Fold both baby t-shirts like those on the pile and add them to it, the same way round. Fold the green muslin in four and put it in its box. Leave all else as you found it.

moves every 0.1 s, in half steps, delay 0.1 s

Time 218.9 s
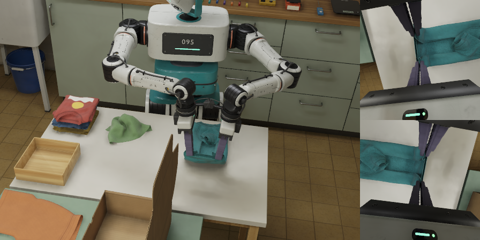C537 R517780579511599492483494402004e446721624 L543781574487599496516506598004e606724626

R505464535493500501500 L505462535493500501500
R506464539494500502500e490474503 L506466536493500501500
R506468542496500501500e493474504 L507468541496500501500e531484516
R507472543496500501500 L507472543496500501500e528480518
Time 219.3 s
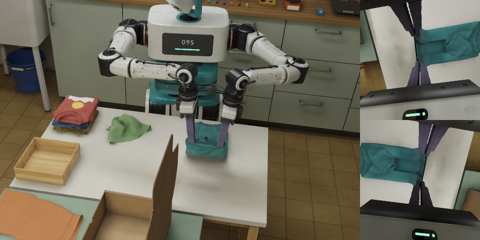C537 R518772587510598486483488402004e443716624 L544773582486599490516512598004e614722630

R506476545496500501500 L506476545496500501500
R507480546496500501500 L507480546496500501500
R508484548 L508484548
R508488551498500501500 L508488551498500501500
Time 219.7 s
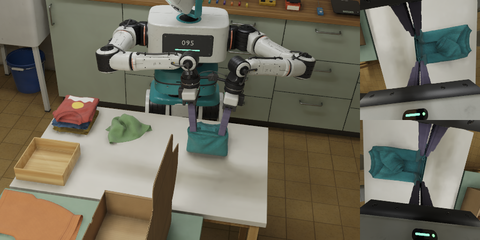C537 R520767596510598482483484403004e441712625 L546768592485598486516516597004e620719634

R506490552498500501500 L506490552497500500500
R506492552498500501500 L509492552
R508496551498500501500 L509496552500500500500
R509500552 L509500552
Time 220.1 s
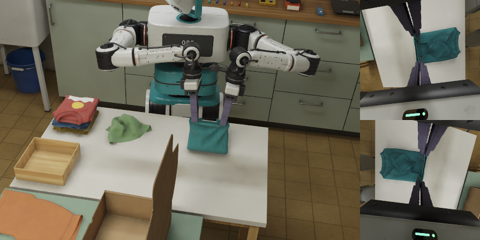C537 R522765608509598480483482403004e441711625 L548766603485598484516518597004e626718639

R509506552e510492500 L508506553
R508510553e510492500 L508510553
R506514552 L508514551
R508518551 L508518548
